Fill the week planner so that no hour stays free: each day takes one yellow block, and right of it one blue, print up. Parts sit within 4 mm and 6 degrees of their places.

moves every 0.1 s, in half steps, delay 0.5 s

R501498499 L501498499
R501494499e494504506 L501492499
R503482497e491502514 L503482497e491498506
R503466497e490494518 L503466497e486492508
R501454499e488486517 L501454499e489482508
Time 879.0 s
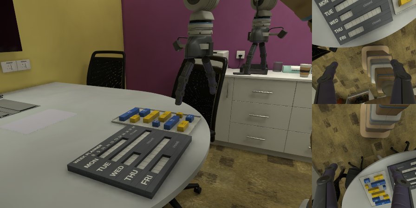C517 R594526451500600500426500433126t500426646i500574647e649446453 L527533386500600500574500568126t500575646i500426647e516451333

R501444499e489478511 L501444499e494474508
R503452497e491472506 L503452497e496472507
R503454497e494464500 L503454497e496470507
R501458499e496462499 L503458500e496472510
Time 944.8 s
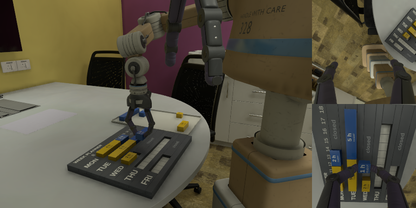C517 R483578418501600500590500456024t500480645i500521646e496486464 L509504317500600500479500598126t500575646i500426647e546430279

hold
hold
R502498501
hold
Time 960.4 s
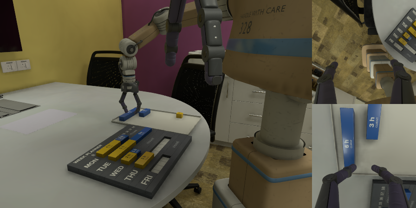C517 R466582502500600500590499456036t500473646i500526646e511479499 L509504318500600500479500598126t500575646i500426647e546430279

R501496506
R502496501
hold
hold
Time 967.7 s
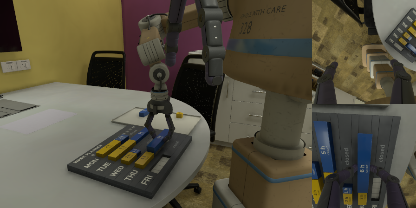C517 R502584424501600501590500456024t500479646i500519646e497488469 L509504317500600500479500598126t500575646i500426647e546430279

R502506501
hold
hold
R502498500
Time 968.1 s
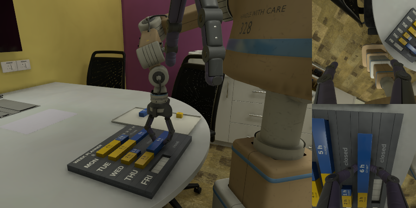C517 R502586423501600502590500456024t500479646i500519646e497489468 L509504317500600500479500598126t500575646i500426647e546430279

hold
Rt500513495i500482493
R502500500t500504499i500493498
R502502501t500499500i500501500
Rt500497500i500503500
R504496499t500496500i500504500
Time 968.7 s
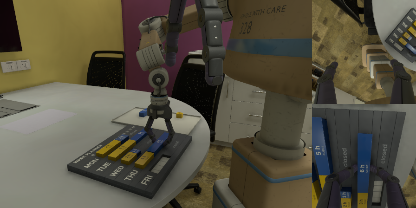C517 R502587423501600501590500456024t500479646i500519646e498490468 L509504317500600500479500598126t500575646i500426647e546430279

R504490499e497490495
R504482501
R507472511i500503500
R510466524
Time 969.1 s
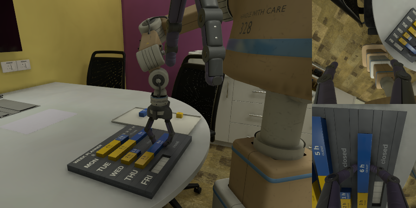C517 R502587423501600501590500456028t500476646i500521646e498491468 L509504317500600500479500598126t500575646i500426647e546430279

R516472550
R522482575
R528492592
R531498593
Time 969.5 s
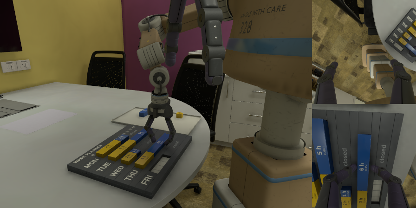C517 R503584424501600501590500456034t500474646i500524646e497488469 L509504317500600500479500598126t500575646i500426647e546430279

R531500595500500500500
R531502595
R532502597
R531500595
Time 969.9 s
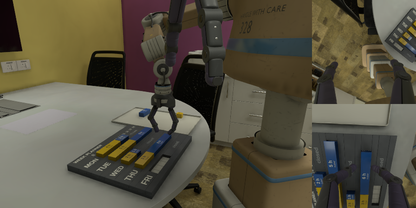C517 R506580436500600501590500456036t500474646i500526646e500485479 L509504317500600500479500598126t500575646i500426647e546430279

R533500593
R533500593498500500500
R534500591
R535500594
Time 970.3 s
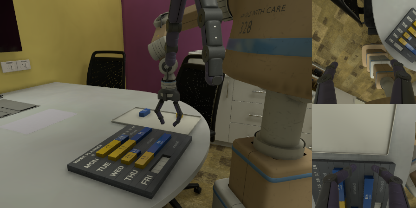C517 R512581458500600501590500456036t500474646i500526646e512483500 L509504318500600500479500598126t500575646i500426647e546430279

R535500594
R534500591
R531500579e567482513
R523500562e551490508
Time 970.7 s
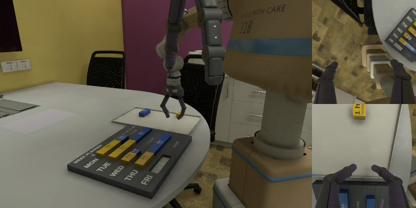C517 R520582481500600500590500456036t500474646i500526646e538477519 L509504318500600500479500598126t500575646i500426647e546430279

R517498543
R513496528
R507498513
R503498505
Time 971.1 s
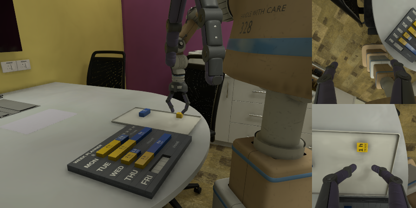C517 R527582500501600500590499456036t500474646i500526646e555471524 L509504318500600500479500598126t500575646i500426647e546430279

hold
hold
hold
hold
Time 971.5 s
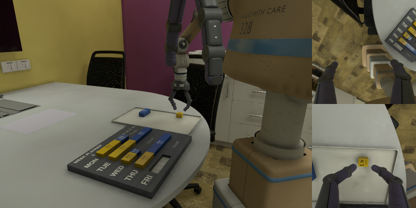C517 R529583507501600500590500456036t500474646i500526646e560470525 L509504318500600500479500598126t500575646i500426647e546430279

hold
R501496498
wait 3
R501510498t500497500i500502500
R499522496500500502500
R500526498t500498500i500502500
R502522500
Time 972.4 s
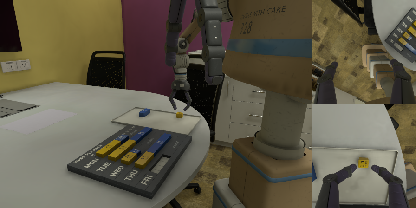C517 R529583507500600500590500456036t500474646i500526646e560470525 L509504318500600500479500598126t500575646i500426647e546430279

R503514497
R501506498
R502502500
hold
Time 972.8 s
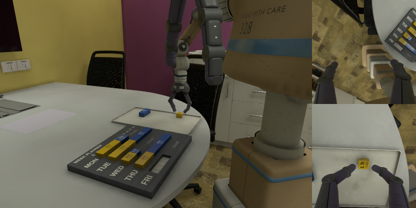C517 R529587507500600500590500456040t500471646i500528646e557472524 L509504318500600500479500598126t500575646i500426647e546430279

hold
hold
Rt500505500i500495500
hold
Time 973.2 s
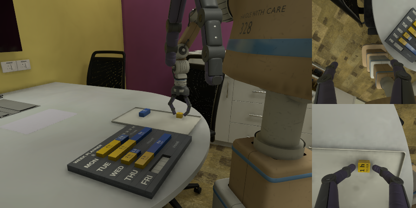C517 R529590507500600500590500456041t500471646i500528646e554473524 L509504318500600500479500598126t500575646i500426647e546430279

Rt500505500i500495500
Rt500505500i500495500
Rt500505500i500495500
Rt500505500i500495500
Rt500503499i500495498
Rt500509496i500485494
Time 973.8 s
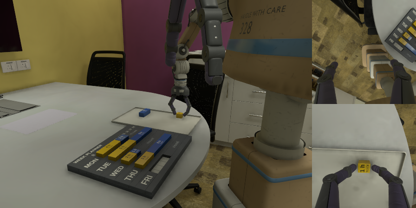C517 R529590507500600500590500456033t500475646i500525646e554473524 L509504318500600500479500598126t500575646i500426647e546430279

Rt500515494i500476490
Rt500517493i500475490
R501490498
R501478498t500517493
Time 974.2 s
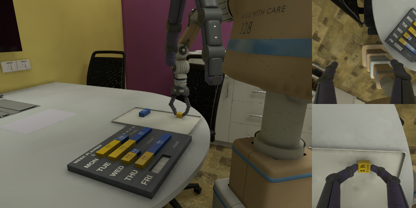C517 R529589507500600500590500456027t500479646i500522647e555473524 L509504318500600500479500598126t500575646i500426647e546430279

R500464492
R495450481
R487450456
R477462429
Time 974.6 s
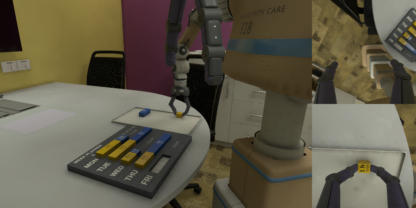C517 R529589507500600500590500456024t500479645i500520646e555472524 L509504318500600500479500598126t500575646i500426647e546430279

R468476411
R466490403
R467496399
R470498402
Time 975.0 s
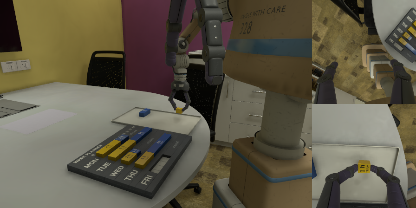C517 R527580502499600500590501456024t500480645i500520646e559470525 L509504318500600500479500598126t500575646i500426647e546430279

R469496398
R470496400
R471498398
R473498397
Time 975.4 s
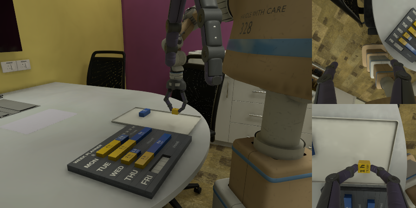C517 R520577482500600501590501456024t500480645i500520646e541476521 L509504318500600500479500598126t500575646i500426647e546430279

R476496399e416514407
R476496401e428508404
R478498398e434500399
R480498398e444496394
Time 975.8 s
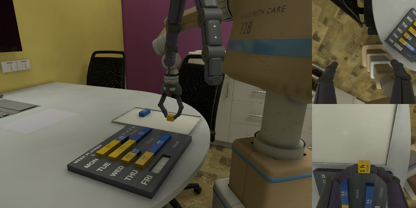C517 R513578461500600500590501456024t500480645i500520646e519482507 L509504318500600500479500598126t500575646i500426647e546430279

R482496397e456498393
R482496399e469500398
R483498397e474488393
R483496397e483488397
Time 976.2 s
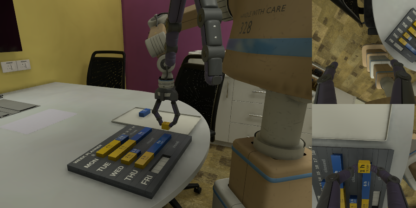C517 R507578439500600500590500456024t500480645i500520646e503484485 L509504318500600500479500598126t500575646i500426647e546430279

R484496399e495496401
R486498398
R488500408
R490504422
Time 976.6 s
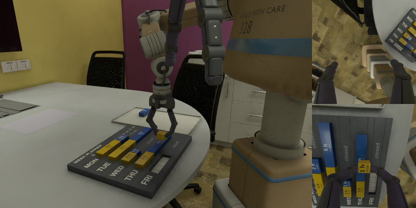C517 R503578416500600501590500456024t500480645i500520646e495483462 L509504317500600500479500598126t500575646i500426647e546430279

R493508446
R498510467
R499510486
R500506498
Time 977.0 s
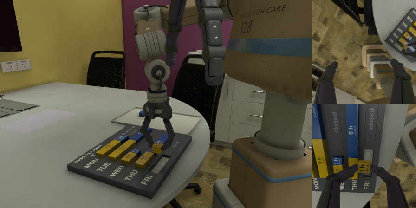C517 R499578395500600501590500456024t500480645i500520646e495483441 L509504317500600500479500598126t500575646i500426647e546430279

R500502502
hold
hold
hold
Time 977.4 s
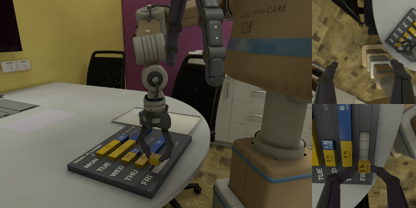C517 R498580386500600501590500456024t500480645i500520646e497485432 L509504317500600500479500598126t500575646i500426647e546430279

hold
hold
R503498505
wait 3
R501506504
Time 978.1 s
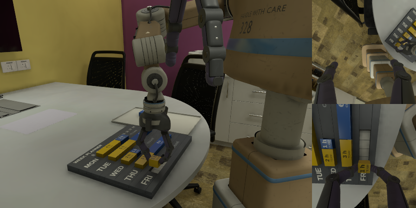C517 R498581386500600500590500456024t500480645i500520646e497486432 L509504317500600500479500598126t500575646i500426647e546430279

R501514504
R501516504
R502512501
R502508501
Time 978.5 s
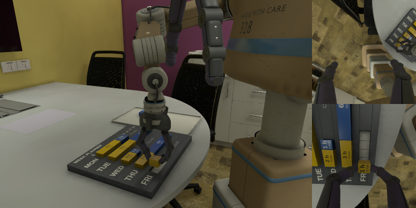C517 R498581386500600500590500456024t500480645i500520646e497486433 L509504317500600500479500598126t500575646i500426647e546430279

R502506501
R502506500
R500506498
R500504500
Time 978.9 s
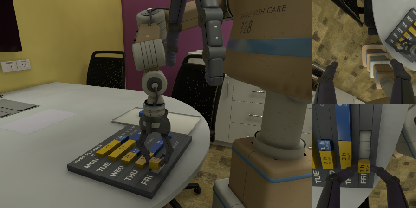C517 R498584387500600500590500456024t500480645i500520646e498488432 L509504317500600500479500598126t500575646i500426647e546430279

hold
hold
hold
R500498500500500498500t500509497i500487496
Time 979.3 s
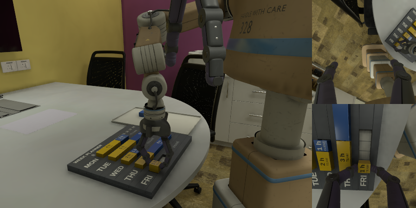C517 R498586387500600500590500456024t500480645i500520646e498489432 L509504317500600500479500598126t500575646i500426647e546430279

R500500500t500499500i500499500
R502500500500500500500t500498500i500502500
Rt500496500i500504500
R504492501
R505482503
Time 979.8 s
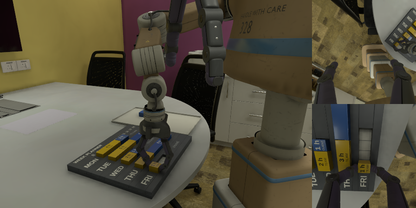C517 R497587386500600500590500456024t500480645i500520646e498489432 L509504317500600500479500598126t500575646i500426647e546430279

R501470514t500499500i500502500
R500464533t500499500
R497472563t500498500
R492484588i500501500
